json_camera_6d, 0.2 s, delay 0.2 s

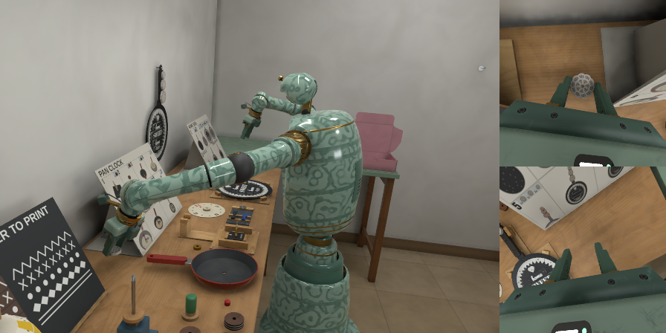R -24 -164 2059, -38 84 40, 45 -21 87, 44. L -400 238 1131, -47 77 43, 43 -22 88, 43. Base. Camera 631, 8 -96 -28
{"right": {"position": [-0.024, -0.164, 2.059], "rotation": [-0.809, -0.508, 0.297, 0.452, -0.212, 0.867], "gripper": 0.044}, "left": {"position": [-0.400, 0.238, 1.131], "rotation": [-0.772, -0.593, 0.227, 0.429, -0.223, 0.876], "gripper": 0.043}, "base": [0.000, 0.000, 0.000]}

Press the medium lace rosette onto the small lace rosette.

{"right": {"position": [-0.023, -0.164, 2.059], "rotation": [-0.808, -0.507, 0.299, 0.453, -0.211, 0.866], "gripper": 0.044}, "left": {"position": [-0.331, 0.193, 1.142], "rotation": [-0.772, -0.593, 0.227, 0.428, -0.222, 0.876], "gripper": 0.038}, "base": [0.000, 0.000, 0.000]}
